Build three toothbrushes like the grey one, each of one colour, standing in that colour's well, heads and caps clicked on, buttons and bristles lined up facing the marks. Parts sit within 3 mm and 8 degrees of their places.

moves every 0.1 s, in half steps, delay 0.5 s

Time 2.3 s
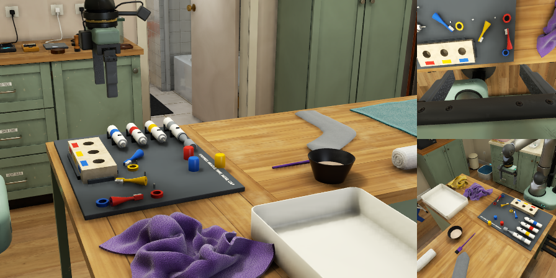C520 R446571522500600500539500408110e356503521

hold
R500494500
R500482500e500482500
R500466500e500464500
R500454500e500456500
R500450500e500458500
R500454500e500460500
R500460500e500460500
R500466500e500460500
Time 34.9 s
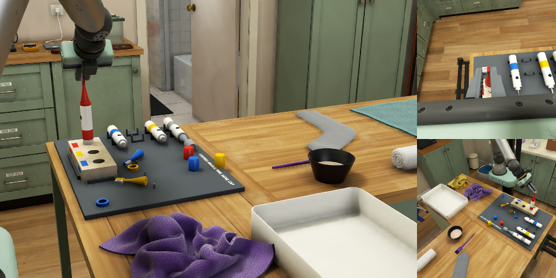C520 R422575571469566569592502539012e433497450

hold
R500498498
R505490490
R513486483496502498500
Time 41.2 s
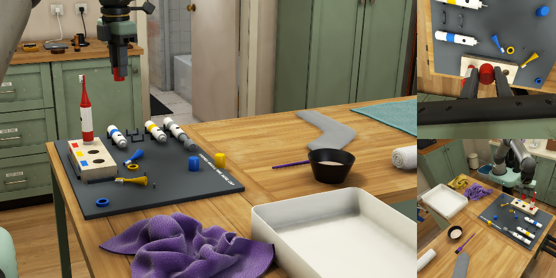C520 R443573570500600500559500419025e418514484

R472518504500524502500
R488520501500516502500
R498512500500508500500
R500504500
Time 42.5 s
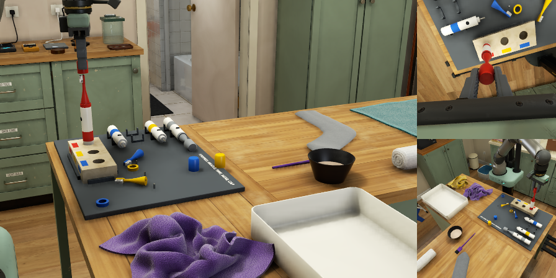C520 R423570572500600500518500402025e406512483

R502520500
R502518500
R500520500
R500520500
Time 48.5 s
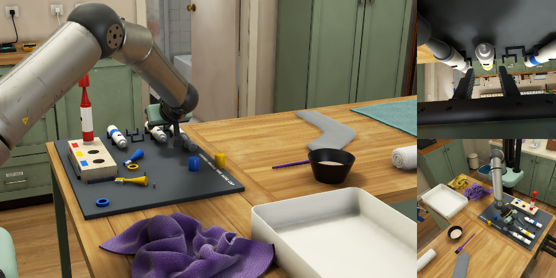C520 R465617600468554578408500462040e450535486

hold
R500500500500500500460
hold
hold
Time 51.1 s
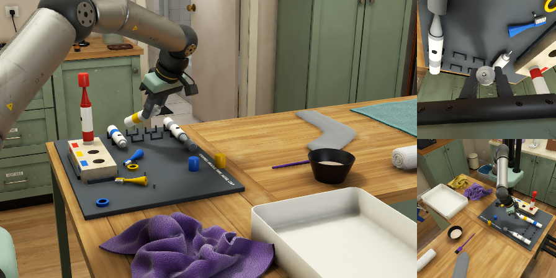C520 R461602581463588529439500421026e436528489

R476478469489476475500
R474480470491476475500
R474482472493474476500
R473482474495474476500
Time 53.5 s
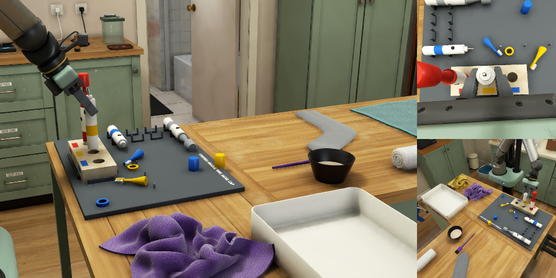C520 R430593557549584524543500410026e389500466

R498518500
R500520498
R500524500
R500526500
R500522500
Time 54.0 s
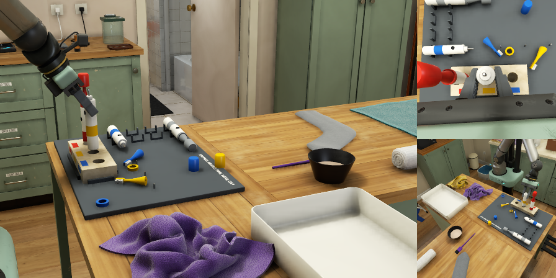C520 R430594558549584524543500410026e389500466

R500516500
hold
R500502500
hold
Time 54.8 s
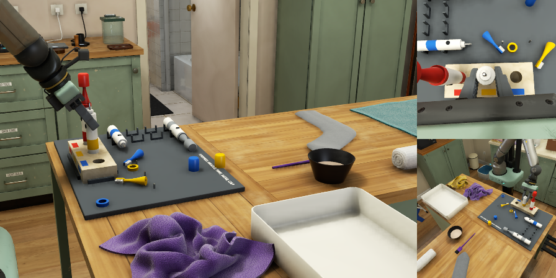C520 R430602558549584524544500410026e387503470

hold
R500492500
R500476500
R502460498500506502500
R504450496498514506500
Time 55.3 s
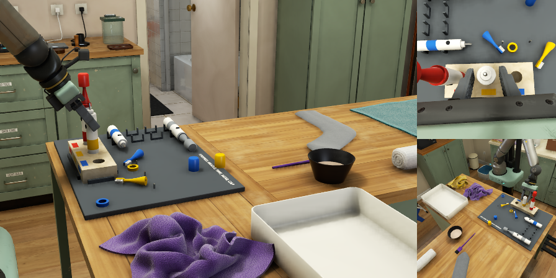C520 R430602558549584524544500410041e387503470

R508454494495522510500
R517458491495530512500
R525466489497534514500
R531472488497534514500
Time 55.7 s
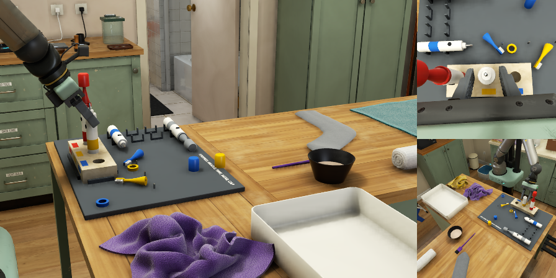C520 R430599558549584524543500410041e388502469

R535478486497534514500
R539482486499534516500
R541492486499534516500
R543504486501534514500
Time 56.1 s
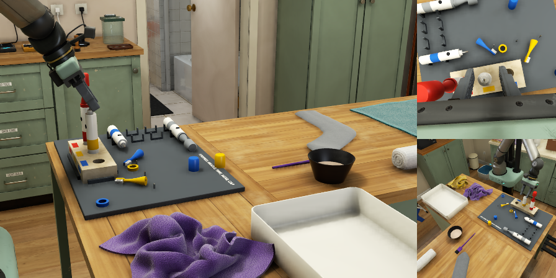C520 R433589556546588512525501403041e391500467

R539516486501534514497
R537524486503534514500
R533536490503534514500
R526544494505534514500
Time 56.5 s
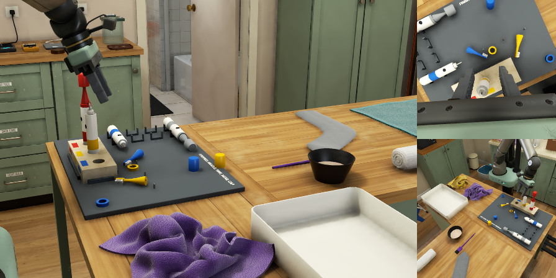C520 R441584553536593500499501400041e396501469

R520552495505532514500
R514556495507532512500
R510560497507534512500
R506560498509534513500
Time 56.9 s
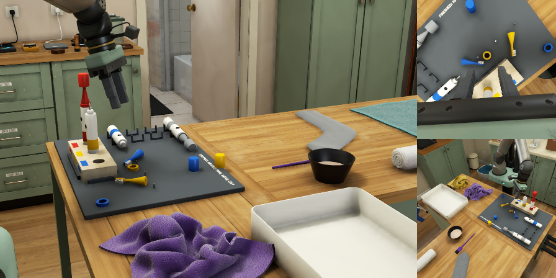C520 R450589550523597493470500405038e403505475

R504564498509534513500
R502562500509532511500
R500554502508528508500
R500536502508520506500
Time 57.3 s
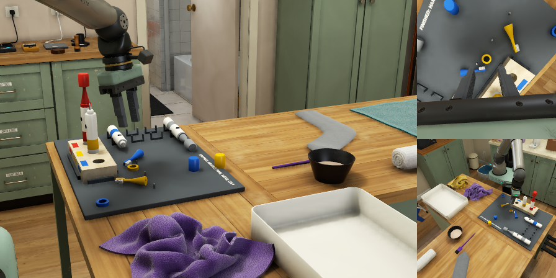C520 R454600549513599493449501414038e407508478

R500520500504510504500
hold
hold
hold
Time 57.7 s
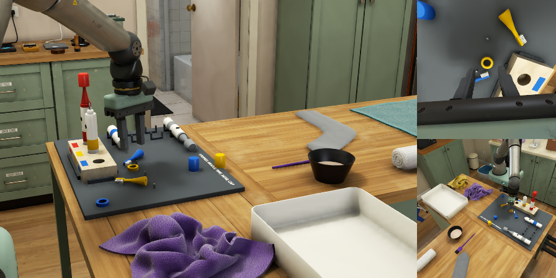C520 R454614549503600497429500430038e411512482

hold
R500510500502500500500
R500520500
R500530500
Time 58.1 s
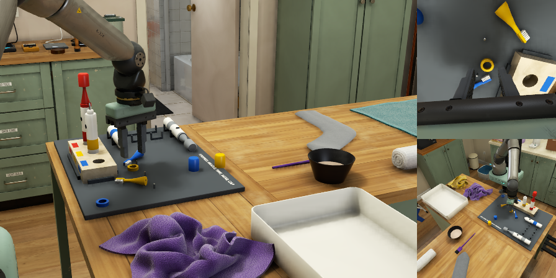C520 R454618549500600500424500435038e412513484

R500536500
R500532498
R500524498
R498512500
hold
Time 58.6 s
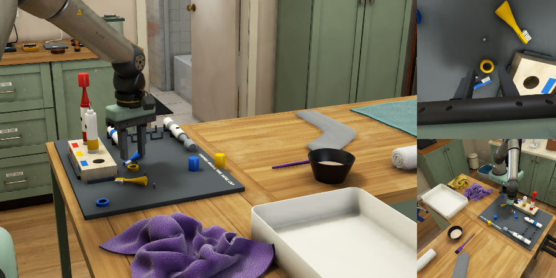C520 R454620549500600500424500435038e412514484

hold
R500500500500500500462
hold
hold
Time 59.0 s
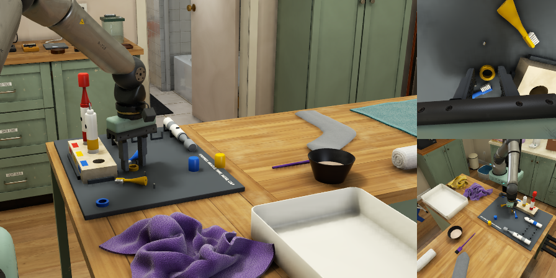C520 R454627549500600500424500435038e413516487

hold
hold
hold
R500484500
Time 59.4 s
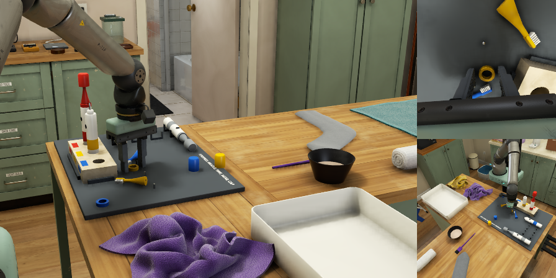C520 R454627549500600500424500435026e413516487

R500462500e487486489
R494436502
R486416505
R469406510
R453406515
R443410517
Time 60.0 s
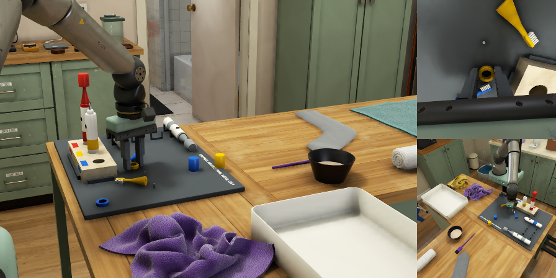C520 R454625549500600500424500435026e413516486

R439412519
R433420522
R431436522
R449472515
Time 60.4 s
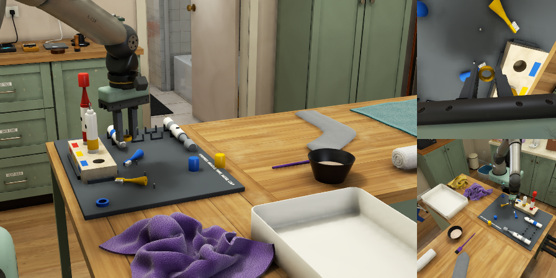C520 R449606551500600501424500435026e409509480

R473506508
R490514503
hold
hold
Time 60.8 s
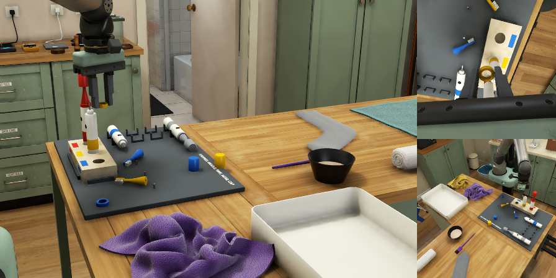C520 R433586556500600500424500435026e401504474

hold
R500516500
R500530500498500498500
R500528500
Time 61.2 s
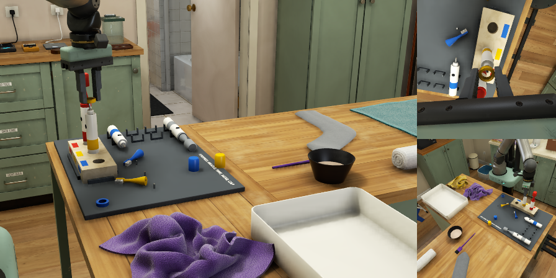C520 R429587557500600500424500435026e400504474

R500518502
R500514500
R500514500
hold
R500502500
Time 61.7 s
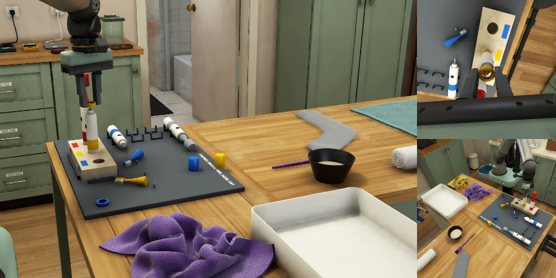C520 R429590556500600500424500435026e400505475

hold
hold
R500502500500500500515
hold
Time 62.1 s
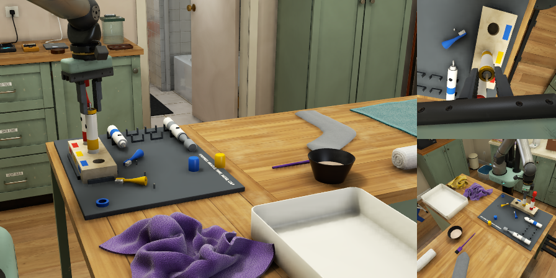C520 R429594557501600499424500435026e399506476

R500500500
hold
R500492500500498500500
R500480500
R509474488500492500500
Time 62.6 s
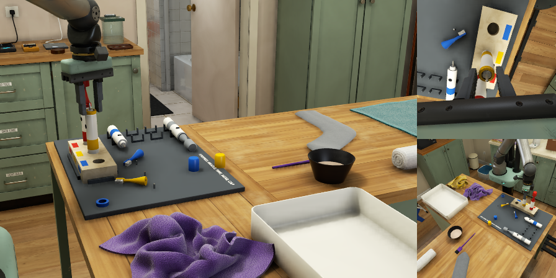C520 R429594557501600500424500435041e399506476

R522478471496480498500
R537492454494470496500
R546514441494468494500
R550532435496468494483
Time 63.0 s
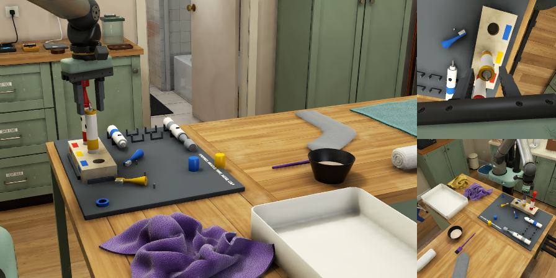C520 R429593557501600499425500434041e399506476

R550544437496466494500
R546554441496466494500
R543562444496468494500
R537570454496468494500
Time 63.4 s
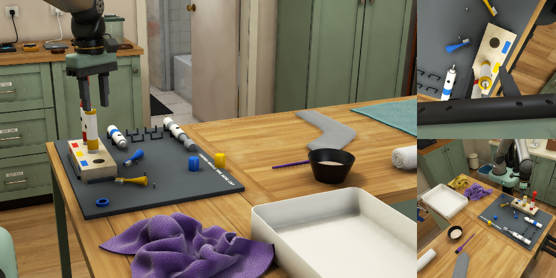C520 R435590549503600497437500422041e401503472

R528574466496470492500
R517564477498476494500
R509546490498482496500
R504526498500490498500
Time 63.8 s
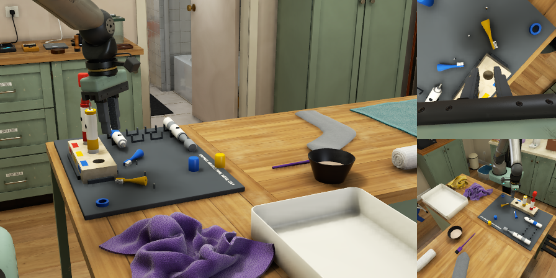C520 R446601535509600496459500409024e405499466

R500510500
R500502498500500500500
hold
hold
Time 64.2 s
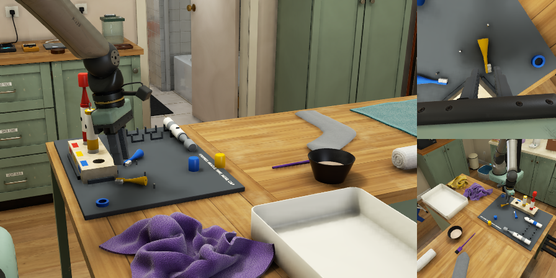C520 R452616529515599497480500402024e408501469

R500508500
R500518500
R500530500500500498500
R500534500
R500530502
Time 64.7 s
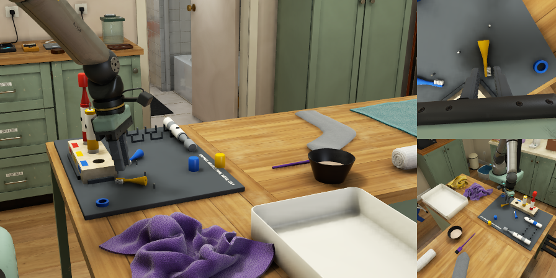C520 R452618529515599497481500402024e408501470

R500522500
R498512500
hold
hold
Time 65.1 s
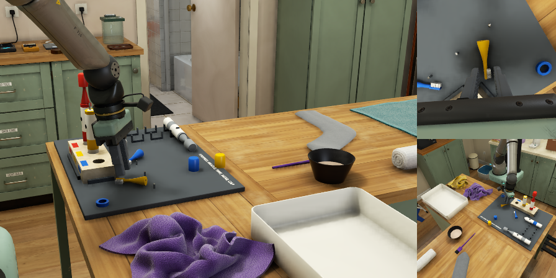C520 R452621528515599497481500402024e408503472

R500500500500500500476
hold
hold
hold
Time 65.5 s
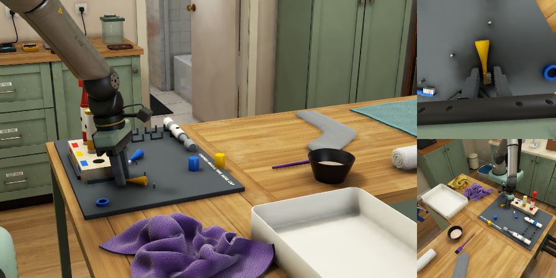C520 R452626528516599497481500402024e409505475

hold
hold
R500492500500502504500
R498482500501504510500
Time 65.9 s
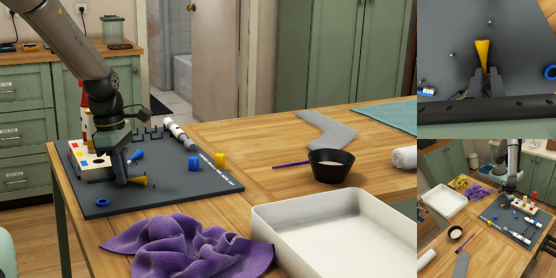C520 R451627529516599497481500402012e409505475

R494472502505510518500
R492464506507516524500
R487456509508518529500
R485454511510518531500
R485454511510520531500
R483456513510520531500
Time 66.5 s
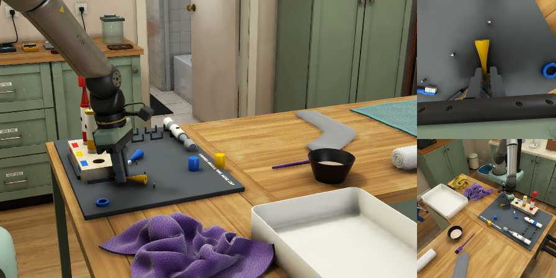C520 R451625529512599497480500402012e410504474

R483454517514518529500e513492479
R483454517514518529500
R481454519514518529500
R483454521516520527500
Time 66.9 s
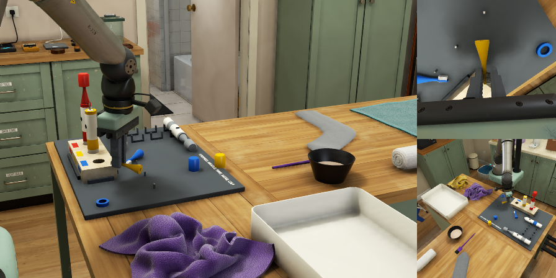C520 R449615530492600503467500406012e417501468

R483454521518520527500
R483452521518518527500
R481454523519518525500
R481454525519518523500
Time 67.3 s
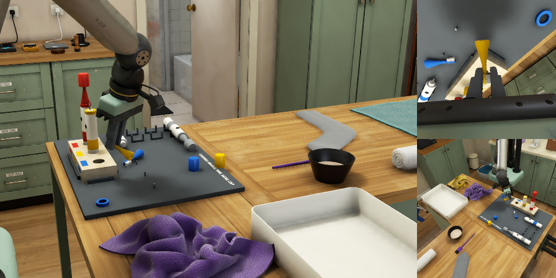C520 R444604534469593517452500412012e421498461

R483454525521518523500
R483454523523520523500
R483456525523520523500
R483456525523518521500
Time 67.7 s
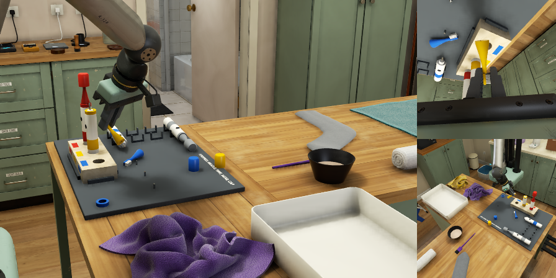C520 R441595538456584532441500419012e423497457

R484458527525518521500
R483458525527518520500
R483462525525520517500
R482468527525520517500
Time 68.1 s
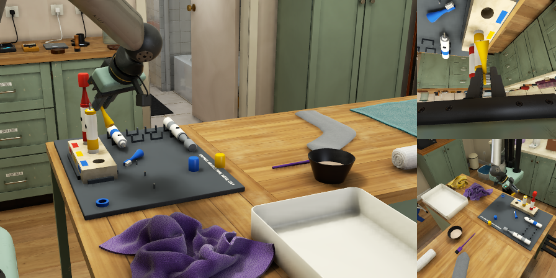C520 R437585544448568551430500429012e423495452

R482476527527518518500
R484484527529518518500
R489500521527518516500
R493512514525518513500
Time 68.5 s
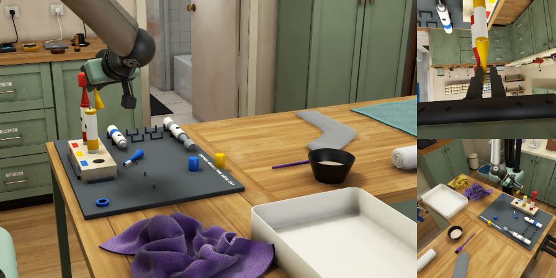C520 R433575549447548570420500439012e422493449

R500516508520514509500
R502512504514508505500
R502506500508504502500
hold
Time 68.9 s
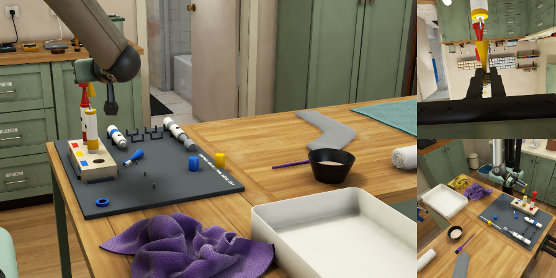C520 R428569556454523586412500453012e423494450

R500500500
hold
hold
hold
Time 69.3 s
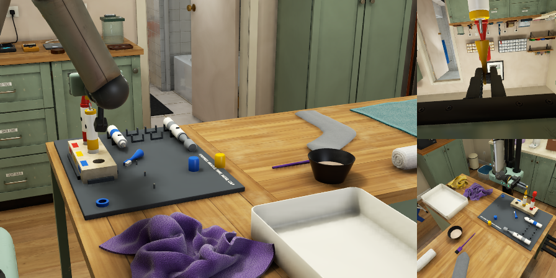C520 R428572557461509592408500461012e425496454

R498504500498500498500
R498508500498502496500
R498514500498502498500
R498520500
R500522500
R500522500
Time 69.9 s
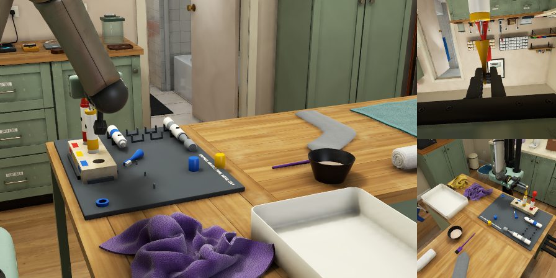C520 R428573557461508592408500461012e425496454

R500522500
R500518500
hold
hold
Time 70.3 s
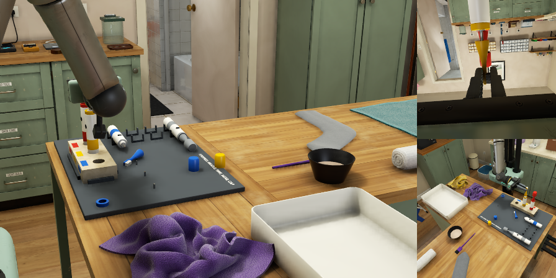C520 R428576557462510592407501462012e426497456

R500504500
R500500500
R500496500
R500490500
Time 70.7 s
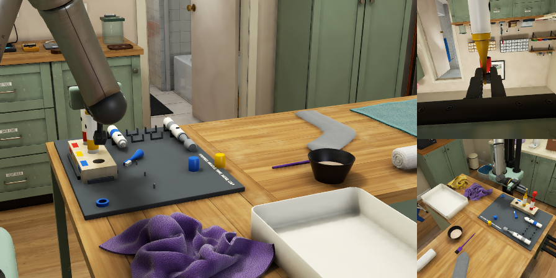C520 R428579557462509592407501462012e427498458

R500490500
hold
hold
R500502500
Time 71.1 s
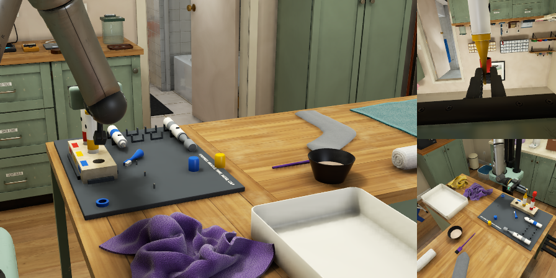C520 R428579557462510592407501462012e427498458

R500506500
R500506500
R500504500500500500514
hold
R500500500
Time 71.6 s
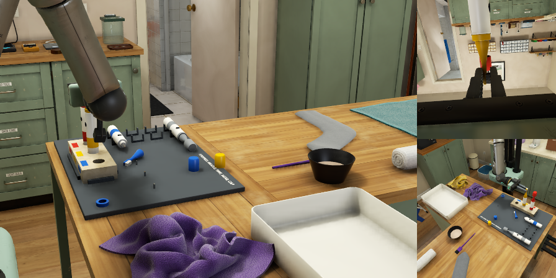C520 R428578557462510592407501462012e426498457

hold
R500500496
R505500486
R513498475496500498500
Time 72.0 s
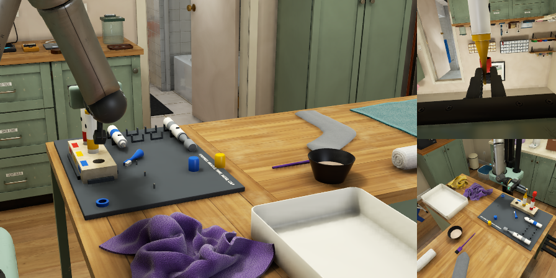C520 R428579557462510592407501462024e427498458

R530502466484498493500
R542508460473496488500
R556512469467498486500
R567516480465498486500e493492484
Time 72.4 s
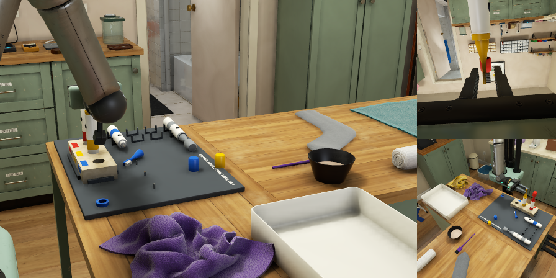C520 R428579557462510592408501462026e427498458

R575520488465498486500e502500500
R576522494467498486500e509506511
R580524499467498486500
R582526503465498486514
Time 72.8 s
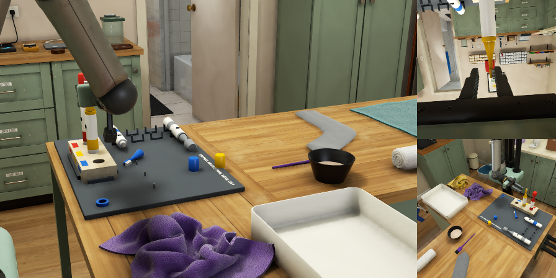C520 R436580549462525589408501460026e426495451

R582526505465498484500
R580528507467496484500
R580530511467496484500
R580532511467498484500
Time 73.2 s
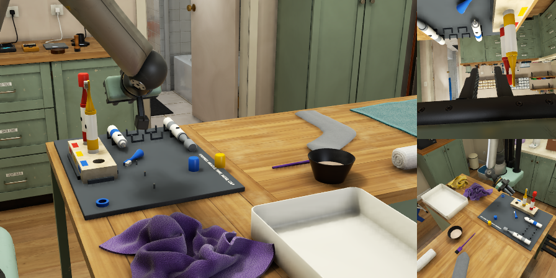C520 R452584547465551578409501459026e426494450

R578532510467498484500
R577534512467498484500
R575538512467498482500
R571540512467498482500
